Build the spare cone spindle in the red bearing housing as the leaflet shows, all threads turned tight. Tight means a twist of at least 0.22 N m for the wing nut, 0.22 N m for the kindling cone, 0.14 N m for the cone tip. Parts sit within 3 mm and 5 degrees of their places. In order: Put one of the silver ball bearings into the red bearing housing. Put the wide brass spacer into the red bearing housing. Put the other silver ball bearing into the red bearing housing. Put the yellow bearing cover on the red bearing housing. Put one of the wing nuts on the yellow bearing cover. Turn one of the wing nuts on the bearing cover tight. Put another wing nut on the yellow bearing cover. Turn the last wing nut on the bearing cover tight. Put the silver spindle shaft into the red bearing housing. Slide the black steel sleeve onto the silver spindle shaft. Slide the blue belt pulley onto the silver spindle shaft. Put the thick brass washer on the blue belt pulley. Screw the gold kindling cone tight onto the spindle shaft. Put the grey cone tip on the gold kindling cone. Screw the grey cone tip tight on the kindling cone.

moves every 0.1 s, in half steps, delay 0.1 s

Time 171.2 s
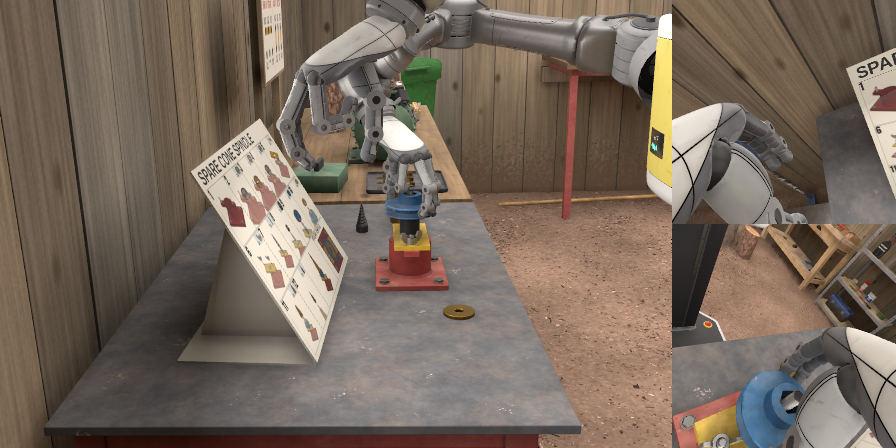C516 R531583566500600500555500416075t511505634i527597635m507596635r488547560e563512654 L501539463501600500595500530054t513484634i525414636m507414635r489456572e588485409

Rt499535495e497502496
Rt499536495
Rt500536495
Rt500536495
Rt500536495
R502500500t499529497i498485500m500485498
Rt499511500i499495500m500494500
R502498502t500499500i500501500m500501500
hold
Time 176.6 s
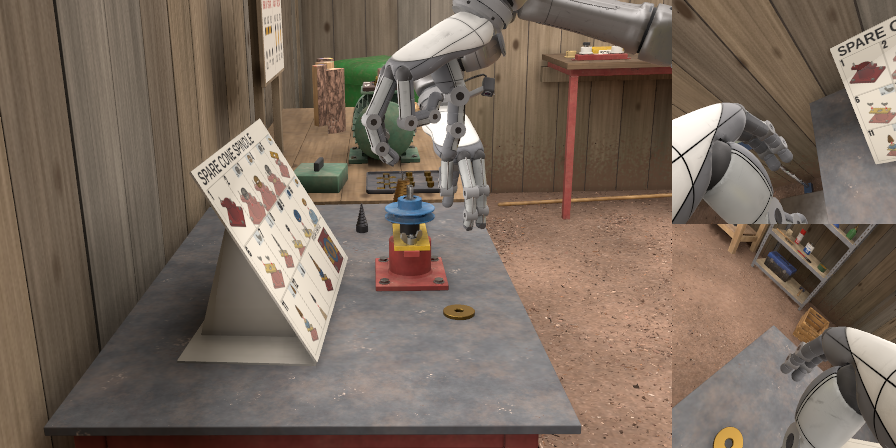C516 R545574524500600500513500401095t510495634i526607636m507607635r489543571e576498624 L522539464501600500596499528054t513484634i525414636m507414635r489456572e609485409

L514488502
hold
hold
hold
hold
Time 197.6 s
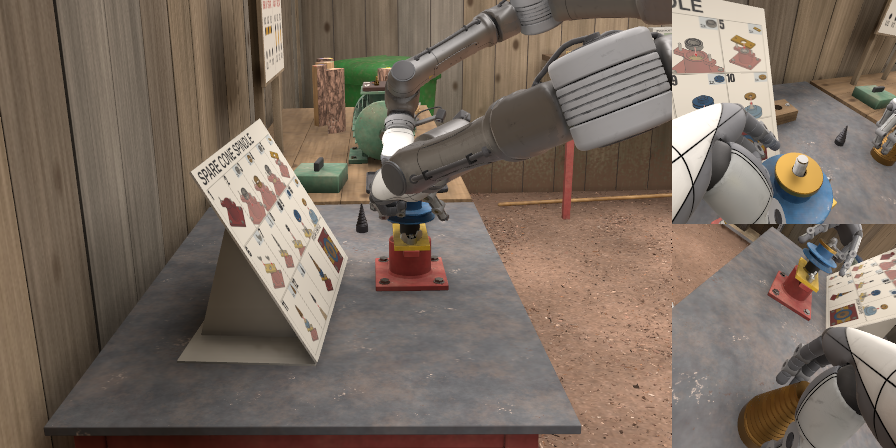C516 R537603649500600500478500402060t512513634i525589635m506589636r489543571e612506679 L531584564527571565592500461072t509509633i516389634m506453580r489456572e571521445

R502502498 L504500501
R502498498 L504498499
hold
hold
hold
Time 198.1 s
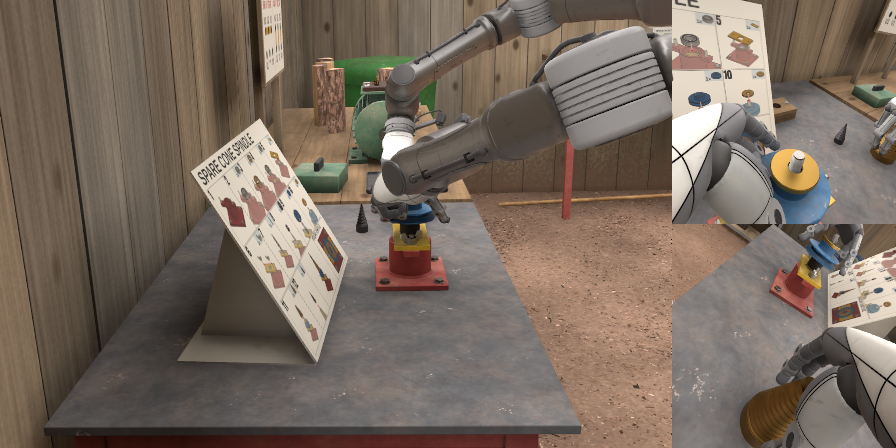C516 R537604649500600500478500402060t512513634i525589635m506589636r489543571e612507678 L531585565527571565592500462072t509509633i516389634m506453580r489456572e570521446

hold
hold
L506498499
Lm501500500
hold
hold
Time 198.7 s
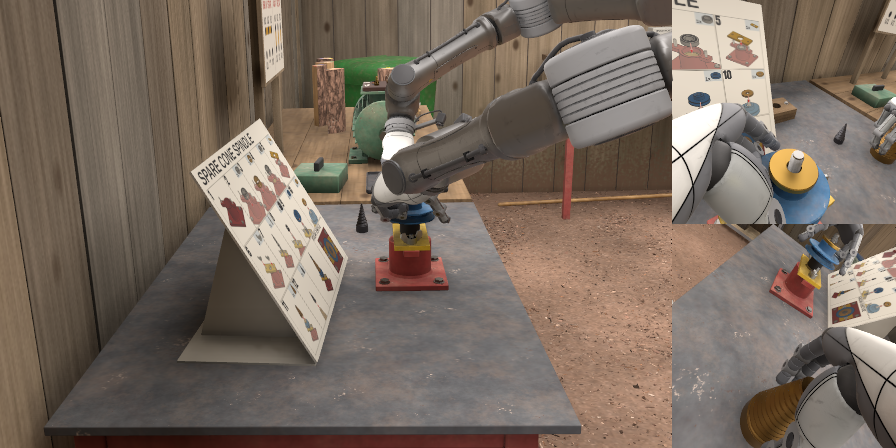C516 R537604649500600500478500402060t512513634i525589635m506589636r489543571e612507678 L531585565527571565592500461072t509509633i516389634m507453580r489456572e570521446

L504498499
Rt500502500i500498500m500498500
Rt501505500i500495500m500495500
Rm500495500 Lm499500501
Rt501504500i500495500m500495500
Rt501504500i500495500m500494500
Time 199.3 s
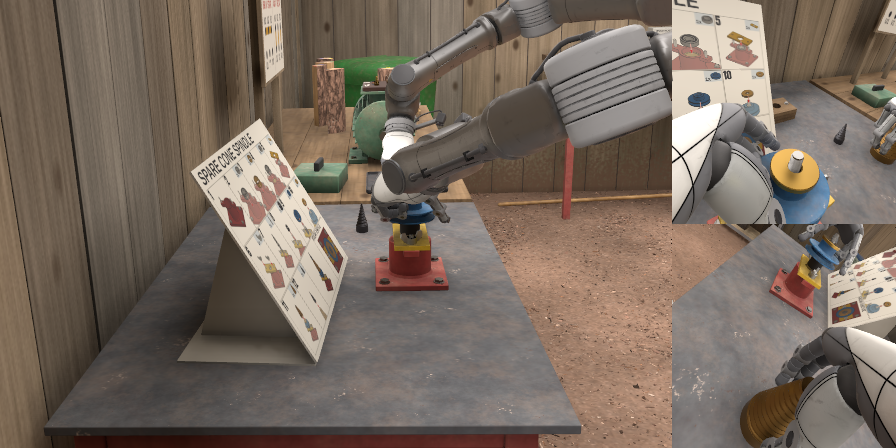C516 R537604649500600500478500402052t513516634i525585635m506585636r489543571e612507678 L531585565527571565592500461072t509509633i516389634m507453580r489456572e570521446

Rt501504500i500495500m500495500
Rt501504500i500495500m500495500
Rt500501500i500499500m500499500
Rt501520496i499491498m500490497r500500498
Rt504539488i498482495m500482493r500500497 Lm500500499
Rt506551479i497475492m499475489r500500497
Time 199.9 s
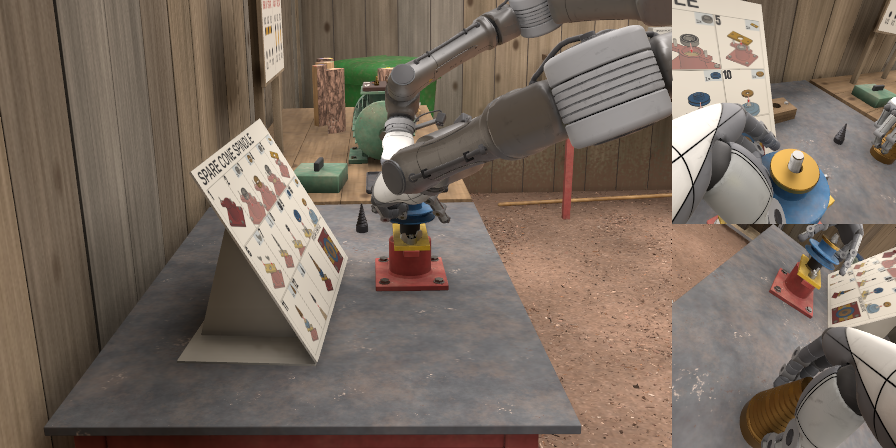C516 R536604649500600500478500402043t514520634i526579635m507579636r489543570e612507678 L531585565527571565592500461072t509509633i516389634m506453581r489456572e570521446

Rt506549480r500500497
Rt506550479i497473492m499473490r500500497
Rt506549479r500500497
Rt506549479r500500497
Rt506550478m500474489r500501497
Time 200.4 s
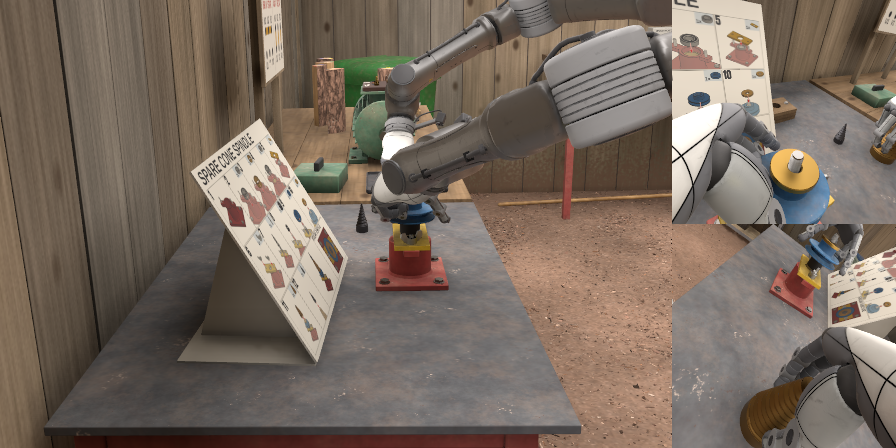C516 R536604649500600500478500402041t514522634i525579635m506579636r489543565e612507678 L531585565527571565592500461072t509509633i516389634m506453580r489456572e570521446

Rt506550478r500501497
Rt506550478r500501497 Lt501496500i500507501
Rt506550478r500501498 Lt501493500i500509501
Rt505550478 Lt501494501i500508501
Rt505550478r500502499 Lt501494500i500506500
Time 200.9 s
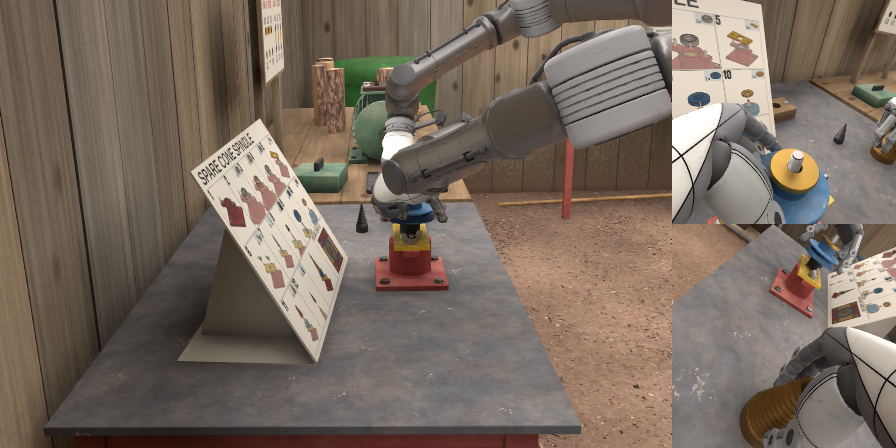C516 R537604649500600500478500402041t514522634i525579635m506579636r489545561e612507678 L531585565527571565592500461063t510504633i516396635m506453580r489456572e570521446

Rt505550478 Lt501494500i500506500
Rt505550478 L504498499t501495500i500505500
Rt505550478 Lt501495500i500500501
Rt505550478 Lt500498500i500502500
Rt505550478 Lt501477500i501524500m500500498r500500498
Rt505550479 Lt503458495i503544494m500500496r500500497
R502496498t505549479 Lt505445488i505556487r500500497
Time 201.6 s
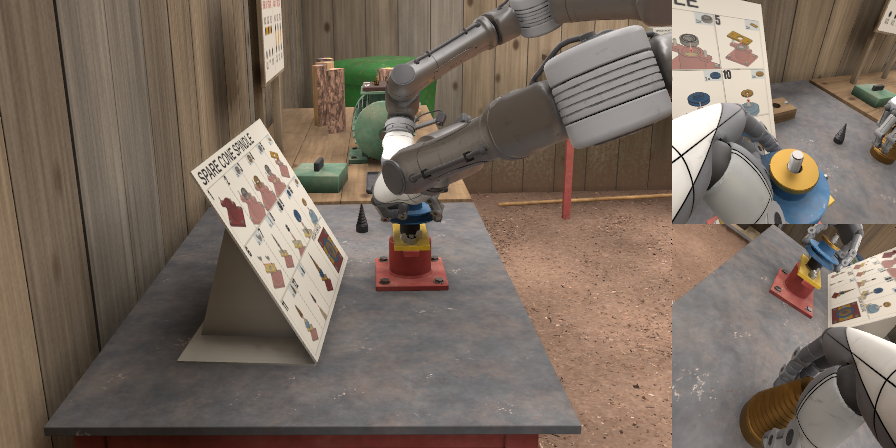C516 R537604649500600500478500402041t514522634i525579635m506579636r489547561e612507678 L531585565527571565592500461052t511495634i516403636m506453578r489456570e570521446

R502494498t505550478 Lt505445487m501500497r500500497
R502492498t505550478 Lt505445486i507554486m501500497r500500497
R502486498t505549479m499473489 Lt504447487m500500497r500500497
R502478498t505549479 Lt504448487i508556487m500500497r500500497
R502464498t505549479 Lt504448487m500500497r500499497
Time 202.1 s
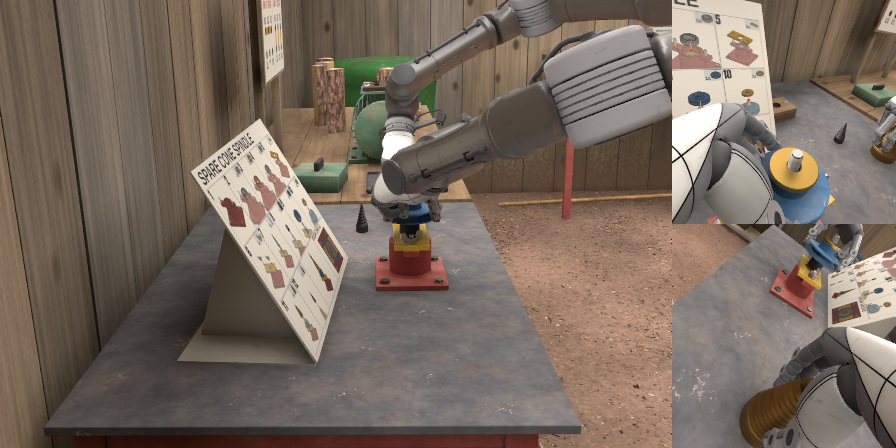C516 R537604649500600500478500402040t514522634i525578635m505578636r489547561e612506679 L531585565527571565592500461050t511494634i524403635m506452574r489456565e570521446

R502448498t505550478 Lt504447487m501500497r500499497
R502422498t505550478e505458505 Lt505446486m501500497r500499497
R500398490500494502500t505550478e507448505 Lt507446486i487552486m501500497
R499398468500480502500t504549478e493454495 Lt509445486m500500497r500499498
R498418439500464500500t504550478
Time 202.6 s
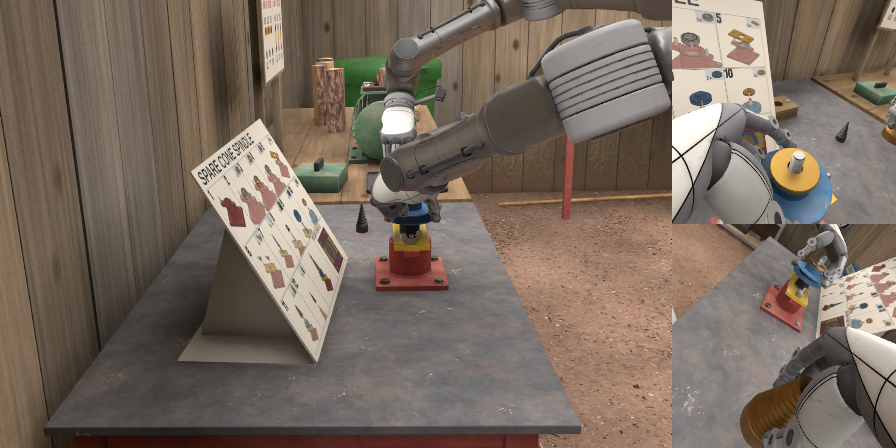C516 R536588648499600500481500402040t514522634i525578635m505578636r489547561e615498680 L531585565527572564592499462049t511494634i536407635m507451571r489455561e570520446

R497444417500450498500t504550478 Lt506442482i484548483m500500497r500498499
R491454408500442500500t504550478 Lt506444482i483549483
R494462402500438500500t504550478e431504450 Lt506444482i485550482
R494462402500438500500t504550478e428498443 Lt506445483i492553481
R494462402500440500500t504550478e427500439 Lt505446483
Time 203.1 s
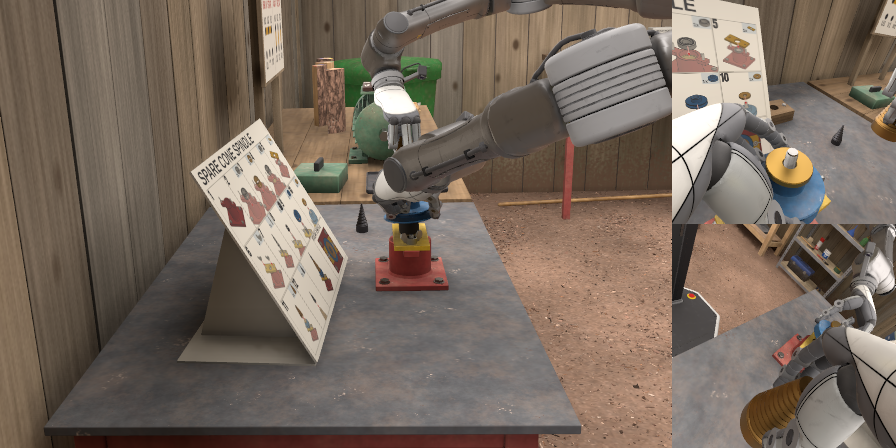C516 R536577628499600500527500404040t514522634i525578635m505578636r489547561e605495673 L532584566527571566592501461044t512490634i528408636m507451567r489453560e570521446

R492462402500440500500t504550478e428502433 Lt504446483
R494462404500440500500t504550478m501474488e430502428 Lt504446483i496554482
R494462404500438500500t503550478e430498420 Lt503446483
R494462404500438500500t503550478e435496415 Lt502446483i496554482
R494464404500440500500t503550478e439498411 Lt501446483
